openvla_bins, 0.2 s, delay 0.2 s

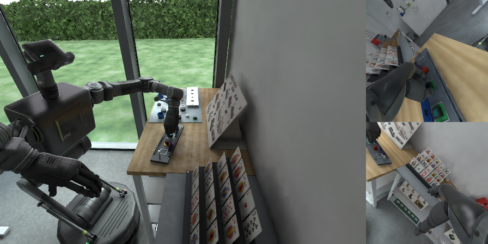R -288 180 506, 3 83 55, 99 -12 12, 96, tips 15 -12 123, 21 106 124, 4 106 125, -13 107 122, -28 104 102. L -69 67 1029, 7 85 52, 24 -52 82, 4, tips 15 -33 124, 16 -59 125, 7 -45 63, -10 -42 56, -22 -42 51. Base. Camera 654, -3 -83 -55

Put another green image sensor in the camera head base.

128 128 128 128 128 128 255 128 128 128 128 128 128 128 128 128 128 128 128 128 128 128 128 128 128 128 128 128 0 127 129 129 127 127 129 128 128 128 128 128 128 128 128 128 128 128 128
